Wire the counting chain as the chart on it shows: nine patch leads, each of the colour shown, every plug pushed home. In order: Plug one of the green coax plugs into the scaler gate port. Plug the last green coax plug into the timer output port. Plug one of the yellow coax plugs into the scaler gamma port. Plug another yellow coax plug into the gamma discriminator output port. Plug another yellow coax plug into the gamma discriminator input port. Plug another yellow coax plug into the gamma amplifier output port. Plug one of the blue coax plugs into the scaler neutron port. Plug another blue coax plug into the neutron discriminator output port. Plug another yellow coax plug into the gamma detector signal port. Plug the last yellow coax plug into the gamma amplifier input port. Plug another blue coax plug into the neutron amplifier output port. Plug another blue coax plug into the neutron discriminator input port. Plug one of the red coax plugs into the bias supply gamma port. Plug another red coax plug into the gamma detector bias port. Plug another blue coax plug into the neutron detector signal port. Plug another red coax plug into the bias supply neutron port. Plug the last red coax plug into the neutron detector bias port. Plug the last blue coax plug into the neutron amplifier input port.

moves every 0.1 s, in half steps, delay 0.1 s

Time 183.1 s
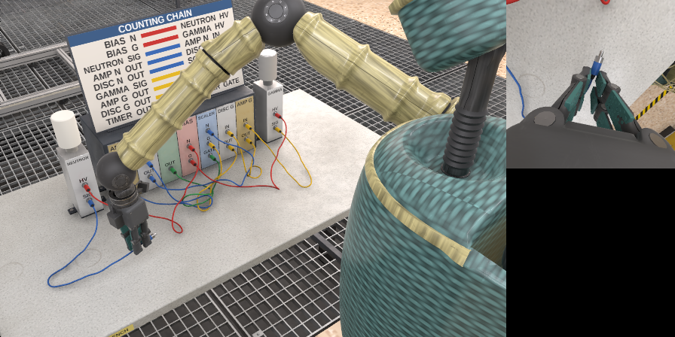C536 R426718481503600506582501443012e514590508

R494464592500418498500e544516579
R494474592500416500500e542522574
R489476593500418500500e541528572
R487482593500422500500e534536565
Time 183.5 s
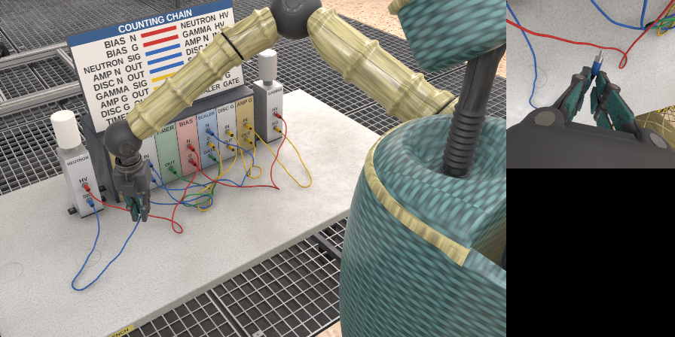C536 R425710502499600507600501503012e524593525

R484488591500430500500e531538557
R481494582500442500500e522540545
R478498572500456500500e512536532
R476504555502472500500e502530516
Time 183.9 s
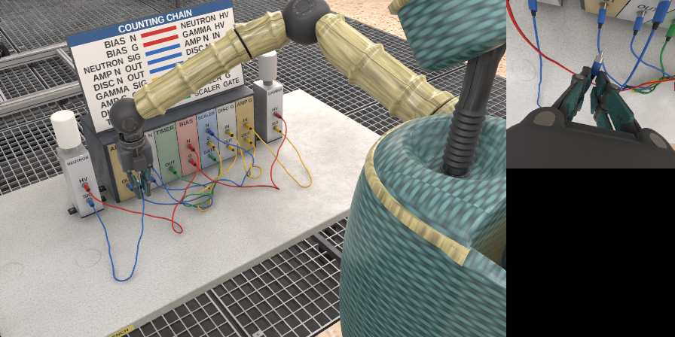C536 R421708521497600506587500550012e531601538

R479506539502488500500
R485504522
R492500511
R497500504500500502500
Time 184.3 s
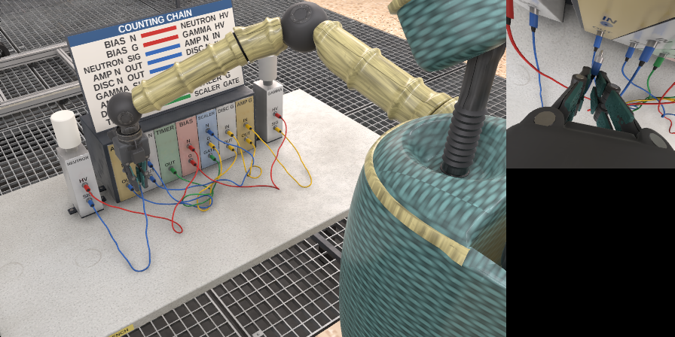C536 R418709529496600506582500557012e531607540

hold
hold
hold
hold
R486500512
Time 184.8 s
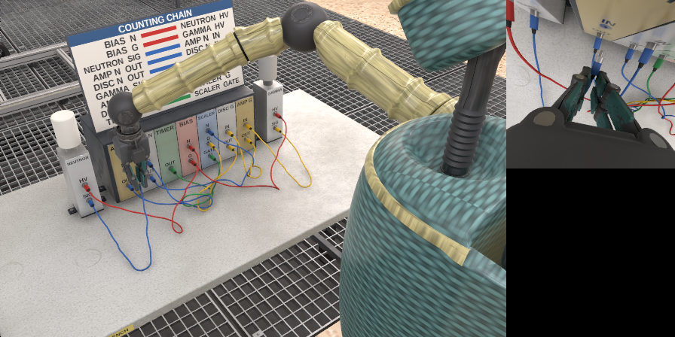C536 R417709529496600506582500557012e531607540

R472500527
R474500525
R486500514
R493498509
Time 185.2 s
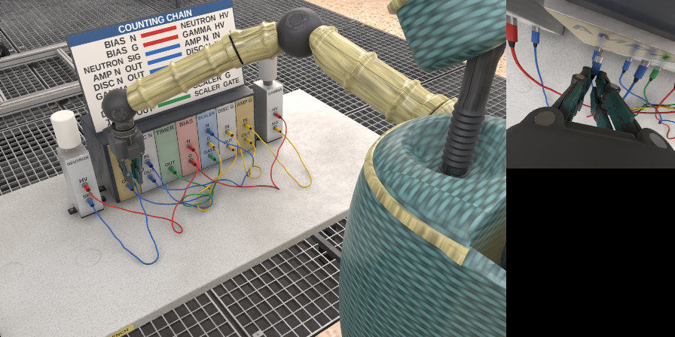C536 R413709534496600505582500557012e528610539

R495498509
R492500511502500500500e498510502
R492500513
R490498515
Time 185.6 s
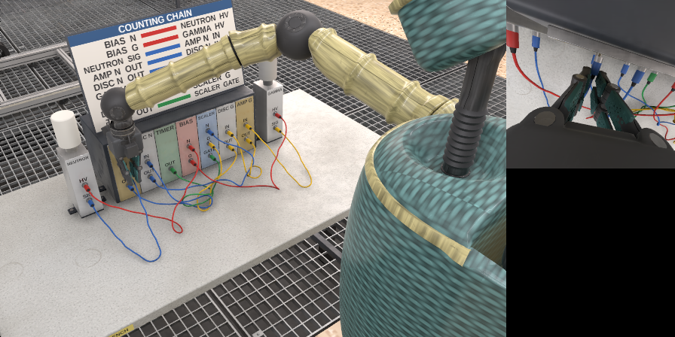C536 R412709535496600506582500557012e527611539

R490498515
hold
hold
R497498506
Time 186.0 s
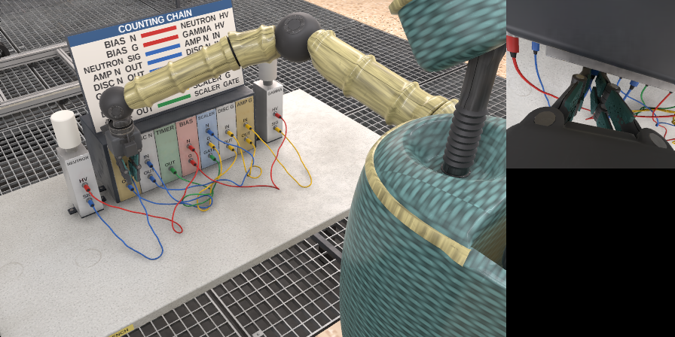C536 R411709536496600505582500557012e527613539

R500498502
hold
R500498502
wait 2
R500498502500500500510
